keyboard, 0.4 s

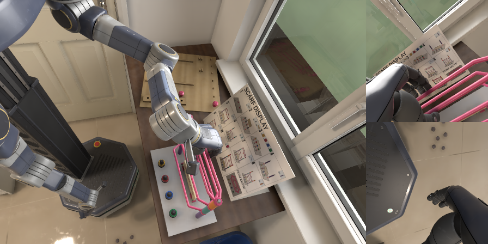R -397 1192 196, -76 58 29, 41 78 -48, 96, tips 15 -12 123, 21 106 124, 4 106 125, -13 107 122, -28 104 102. L 132 585 241, 0 100 -2, -97 0 -26, 41, tips 15 -18 124, 21 -73 126, 4 -74 125, -13 -73 121, -28 -70 110. Base. Camera 1656, 10 85 52, 99 -12 0

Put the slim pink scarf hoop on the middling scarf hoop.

L> z12 thumb 1 7 0 index 0 -10 0 middle 0 -9 0 ring 0 -9 0 little 0 -12 0
